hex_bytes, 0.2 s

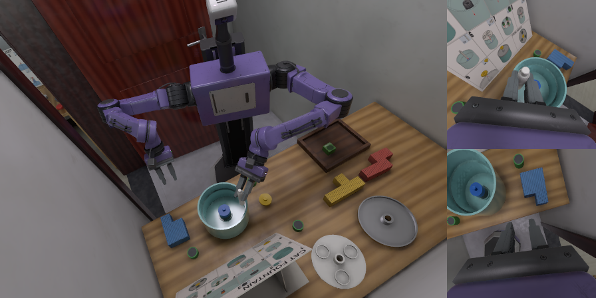R -322 800 490, 14 92 -37, -93 0 -36, 32. L -48 783 392, -45 64 -62, -81 0 58, 18. Base. Camera 983, -11 79 60, 99 14 0

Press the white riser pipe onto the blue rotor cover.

800800800800800800A968319D98F87CE80984EFF3800800800
